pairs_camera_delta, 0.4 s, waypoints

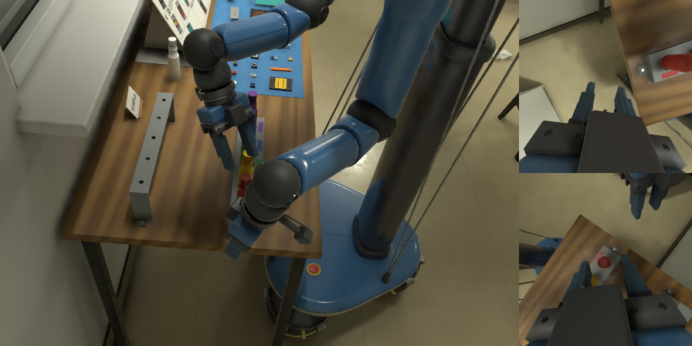R -39 -32 958, 29 87 41, -73 47 -49, 50. L -39 136 911, -29 54 79, 51 -61 60, 34. Base. Camera 891, 8 -67 -74

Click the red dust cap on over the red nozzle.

R: position x=-19 y=-22 z=-24 rotation rx=+0.1 ry=-0.7 rz=+0.7 | L: position x=+0 y=+0 z=+0 | base forward=+0 left=+0 turn_left=+0.0
